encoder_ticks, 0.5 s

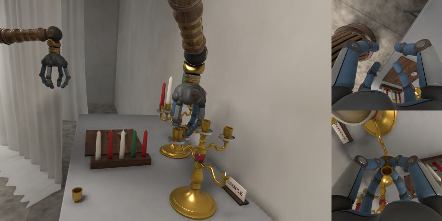R joints 63 91 -114 91 91 -65 -68, 675 -478 222, 0 1 -100, -10 99 1, 24, tips 0 -21 178, 22 0 178, 0 23 179, -22 1 178. L joints 84 67 -100 132 66 -98 -83, 471 359 259, 0 0 -100, 66 75 0, 59, tips 0 40 179, 39 0 179, 0 -39 179, -39 0 179. Torso joints 466. Camera 93 -936 468, 69 68 -24, 71 -69 11
2763,3086,748,3087,3085,1307,1273,24,0,-21,178,22,0,178,0,23,179,-22,1,178,3003,2805,911,3549,2797,932,1103,59,0,40,179,39,0,179,0,-39,179,-39,0,179,466

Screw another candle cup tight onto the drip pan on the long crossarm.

2762,3080,748,3083,3079,1308,1889,9,0,-11,173,8,1,171,-1,9,171,-8,0,171,3005,2801,903,3545,2789,936,1100,59,0,41,179,39,0,179,0,-39,179,-39,0,179,472
